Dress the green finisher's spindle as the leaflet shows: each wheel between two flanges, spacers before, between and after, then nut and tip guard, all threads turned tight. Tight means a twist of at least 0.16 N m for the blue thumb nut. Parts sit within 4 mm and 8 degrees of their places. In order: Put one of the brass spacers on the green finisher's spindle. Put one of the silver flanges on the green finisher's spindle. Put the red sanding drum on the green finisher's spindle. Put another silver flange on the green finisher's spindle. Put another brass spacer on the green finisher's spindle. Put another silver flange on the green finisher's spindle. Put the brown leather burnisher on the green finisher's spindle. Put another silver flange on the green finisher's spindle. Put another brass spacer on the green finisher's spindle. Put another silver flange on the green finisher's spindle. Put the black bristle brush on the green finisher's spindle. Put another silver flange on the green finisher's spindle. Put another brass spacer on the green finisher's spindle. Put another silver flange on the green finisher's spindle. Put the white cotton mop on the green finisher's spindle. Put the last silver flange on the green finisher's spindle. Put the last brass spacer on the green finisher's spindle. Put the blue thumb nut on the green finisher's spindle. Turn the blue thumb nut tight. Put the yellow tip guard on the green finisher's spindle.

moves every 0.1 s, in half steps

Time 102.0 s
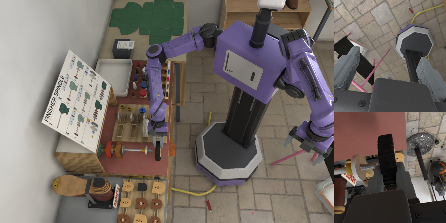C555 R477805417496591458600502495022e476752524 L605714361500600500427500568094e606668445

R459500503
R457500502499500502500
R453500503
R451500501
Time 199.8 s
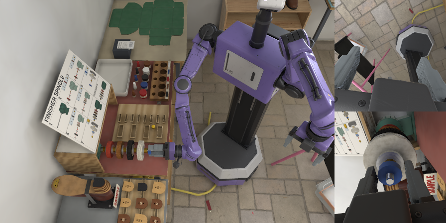C555 R465811415400500504500600502046e509768484 L605714361500600500427500568094e606669445

R500498500553500498500
R500498500473500499500
R501500502407500503500
R501500502376500503500e501520512
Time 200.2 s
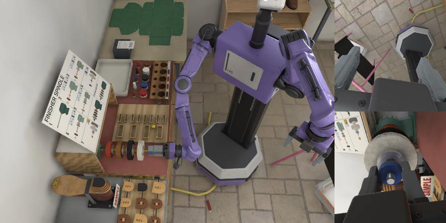C555 R465810415400499504499600493037e509767484 L605714361500600500427500568094e606669445

R501500502366500504500
R501500502364500503500
R501500502364500503500
R501500502364500503500
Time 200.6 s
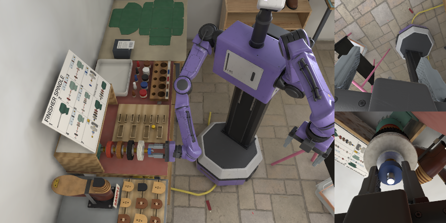C555 R465810415400499505496575434037e510770486 L605715361501600500427500568094e606668445

R501500502364500503500
R501500502362500503500
R501500502362500503500e501518512
R501500502362500503500
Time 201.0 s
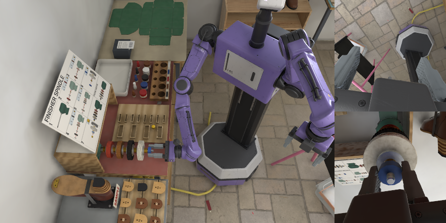C555 R464810415400500505495501400037e511772487 L605715361501600500427500568094e606668445

R501500502364500505500
R501500502364500505500
R501500502364500505500
R501500502362500505500
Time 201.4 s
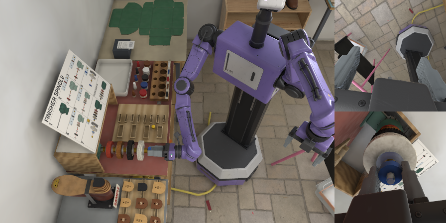C555 R464810415400500505496433425037e511774488 L605714361500600500427500568094e606669445

R501500502362500505500
R501500502376500503510e503514510
R501500502446500501500
R501500502527498499500
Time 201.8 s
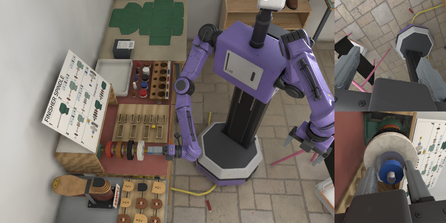C555 R464810415400501505498404471047e512776489 L605714362500600500427500568094e606669445

R500498500591498498500
R500500500624498497500
R500500500634500496500
R500500500636500495500
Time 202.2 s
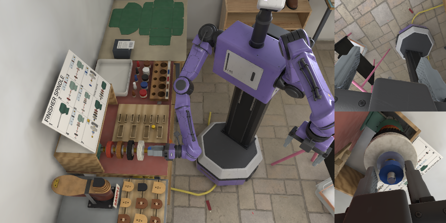C555 R464810415400500504497433426047e511775488 L605714361500600500427500568094e606669445

R500500500636500495500e498492494
R500498500636500495500
R500500500638500495500
R500500500638500495500
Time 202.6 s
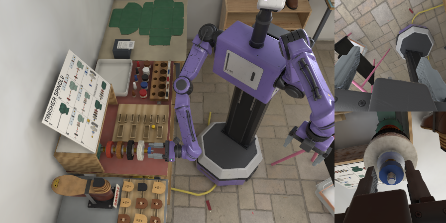C555 R464810415400500505495510401047e510773487 L605714361500600500427500568094e606669445

R500500500636500495500
R500500500636500495500
R500500500636500495500e498486494
R498498501638500495500
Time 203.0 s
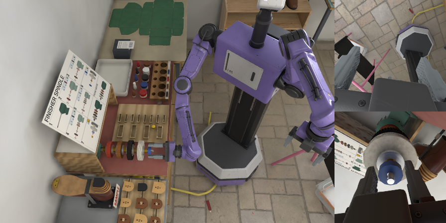C555 R465810415400500505497575434047e510770486 L605714361500600500427500568094e606669445

R499500502638500495500
R500498500638500495500
R500500500636500495500
R500500500629500495500e498486494
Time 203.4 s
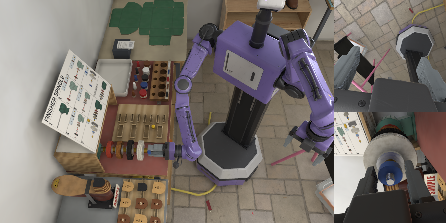C555 R464810415400500505500600502047e510768484 L605714361500600500427500568094e606669445

R500500500595500496500
R501500502555500497500
hold
hold
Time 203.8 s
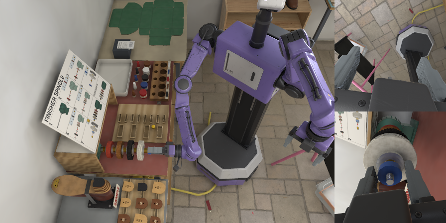C555 R464811415400500505502594534047e509767484 L605714361500600500427500568094e606669445

hold
hold
R499500498459500501482
R500500500416500503500
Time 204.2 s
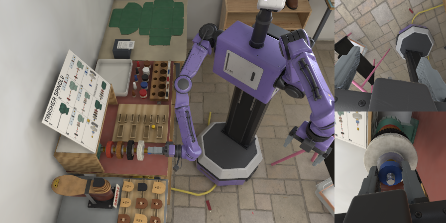C555 R464810415400500504501595531037e509767484 L605714361500600500427500568094e606669445

R500502500381500504500
R500502500368500504500
R500500500364500505500
R500500500364500505500
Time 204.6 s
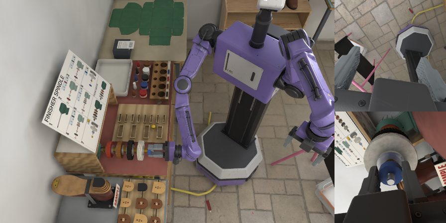C555 R464810415400500505498594466037e510769485 L605714361500600500427500568094e606669445

R500500500364500505500e503518512
R500500500364500503500
R501500502362500503500
R501500502362500503500
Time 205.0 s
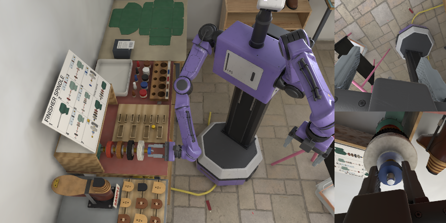C555 R464811415400500505495546411037e510771486 L605714361500600500427500568094e606669445

R501500502362500505500
R501500502364500505500
R501498502364500505500e503518512
R501498502364500505500
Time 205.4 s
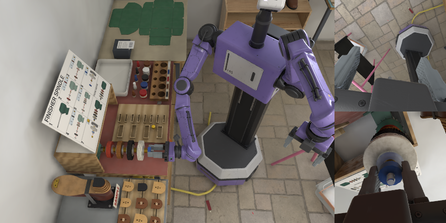C555 R464811415400500505495465406037e511773487 L605715361501600500427500568094e606669445

R501500502362500505500
R501500502362498505500
R501500504362500505500
R501500504376500503510
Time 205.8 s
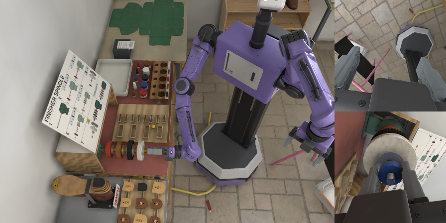C555 R464810415400500505498411455037e512775488 L605715361500600500427500568094e606669445

R501500504446500501509
R501500504527500499500
R500498500591498498500e498496499
R499500498624498497500
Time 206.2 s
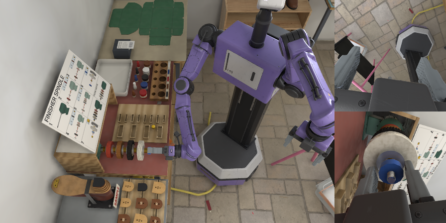C555 R464810415400500505497415447046e511775489 L605714362500600500427500568094e606669445

R499500498634500496500
R500500500636500495500
R501500502636500495500
R501498502636500495500
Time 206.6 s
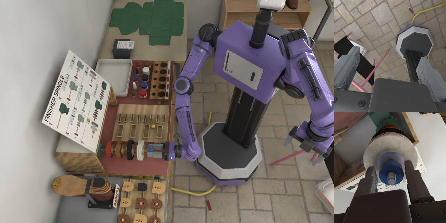C555 R464810415400500505496473404046e511774488 L605714361500600500427500568094e606669445

R500500500638500495500e496490495
R500500500638500495500
R500500500638500495500
R500498500636500495500
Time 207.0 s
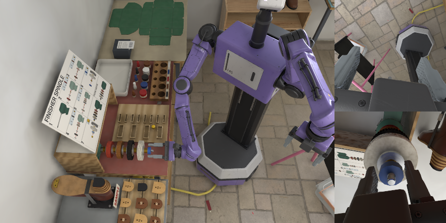C555 R464811415400500505496546411046e510772487 L605714361500600500427500568094e606669445

R500500500636500495500
R500498500636500495500e498486494
R500500500638500495500
R500500500638500495500
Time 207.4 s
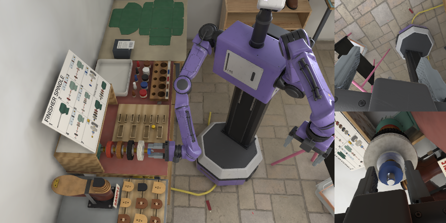C555 R464810415400500504498594466046e510770485 L605714361500600500427500568094e606669445

R500500500636500495500
R500500500623500495482
R500498500553500498500
R501500502473500499500
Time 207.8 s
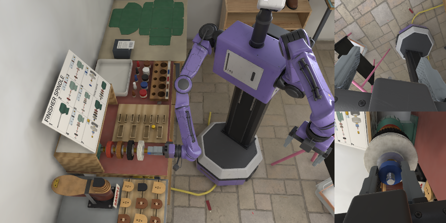C555 R464810415400500504500598519035e510767484 L605714361500600500427500568094e606668445

R501500502407500503500
R501500502376500503492e499520513
R501500502366500504500
R501500502364500505500
